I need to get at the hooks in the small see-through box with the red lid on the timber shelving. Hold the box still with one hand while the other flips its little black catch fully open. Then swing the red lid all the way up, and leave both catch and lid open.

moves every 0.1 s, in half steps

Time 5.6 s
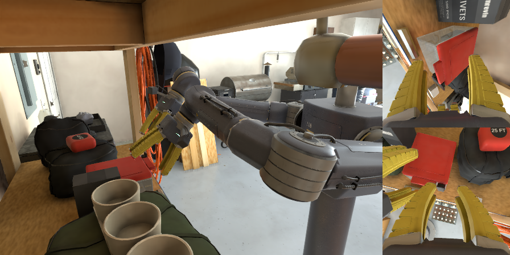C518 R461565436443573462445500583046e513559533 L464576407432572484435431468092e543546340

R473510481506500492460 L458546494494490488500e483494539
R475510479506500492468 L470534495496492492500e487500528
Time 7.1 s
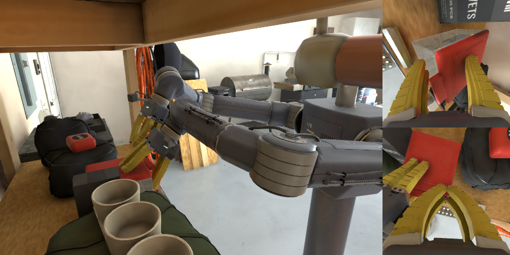C518 R452569427453582468444500583000e511555519 L455586405437574477434433467085e539548346

R488524504
R490528504
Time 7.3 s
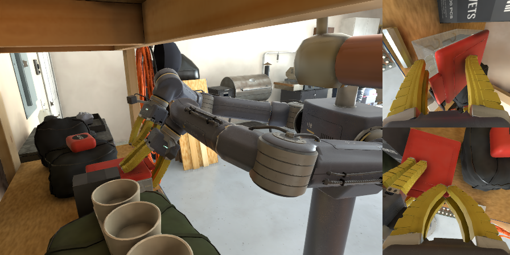C518 R451572428453582468444500583000e511557519 L455586405437574477434433467085e539548346

R494522502500502500500e498522502
R502518504
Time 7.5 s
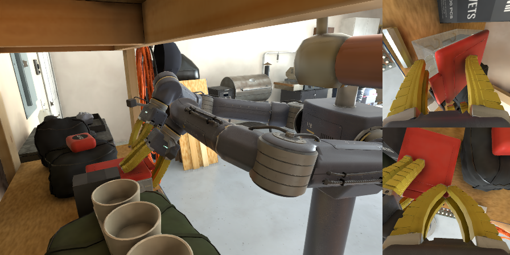C518 R450573428453582468444500583000e511559519 L455586405437574477434433467085e539548346

R508516506
R516512509
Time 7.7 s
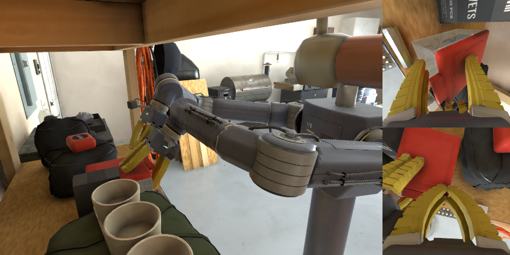C518 R451575428452582468445500583000e511560520 L455586405437574477434433467085e539548347

R522514511500500500500
R527518515498500502500
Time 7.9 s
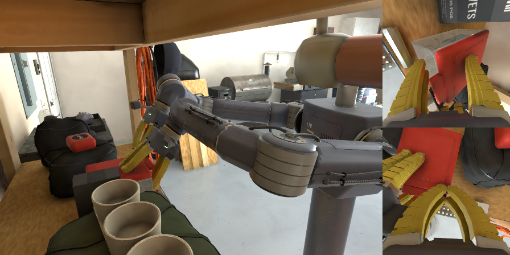C518 R453576430452582468445500584000e511561522 L455586405437574477434433467085e539548347

R529520515496498504500
R529526515496498506500
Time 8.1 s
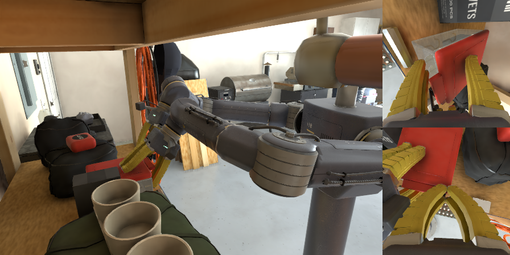C518 R456577431451580467445501583000e511563526 L455586405437574477434433467085e539548346

R526528513496500508500
R520528511496500508500
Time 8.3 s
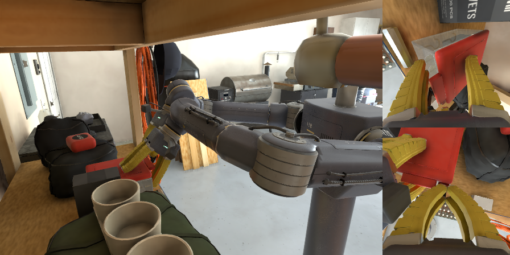C518 R459580432448578466445500583000e512566529 L455586405437574477434433467085e539548346

R514526509496500506500
R510528506
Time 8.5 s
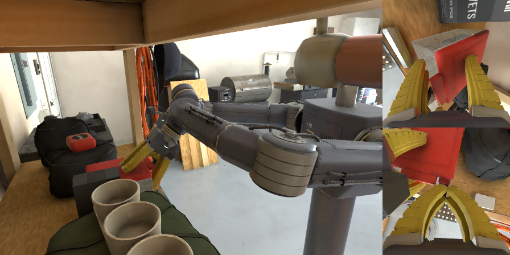C518 R461582433446576464445500584000e512569532 L455586406437574477434433467085e539548347

R506528504498498502500
R502526502
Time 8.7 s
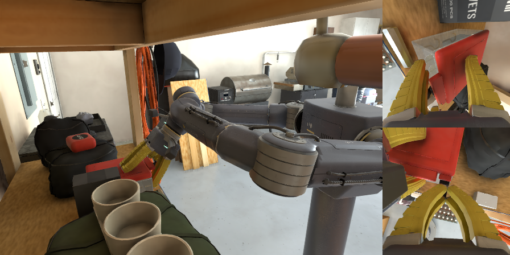C518 R462584434446576464445500583000e512571533 L455586406437574477434433467085e539548347

R500526502500500500500
R496520500
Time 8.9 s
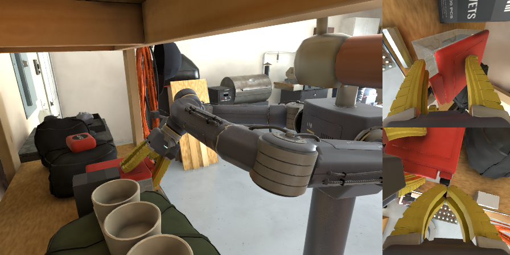C518 R462585434445575463445501583000e512572534 L455586406437574477434433467085e539548347

hold
hold
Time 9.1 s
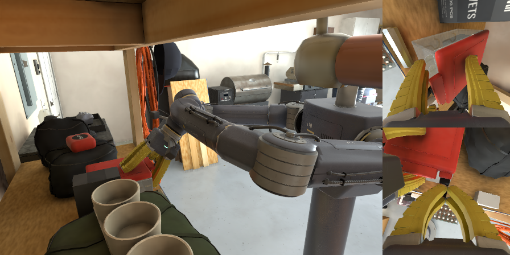C518 R462586434445575463445501583000e512572534 L455586406437574477434433467085e539548347

R496514500 L500524500502500494510
R498504500 L500520500502500494508
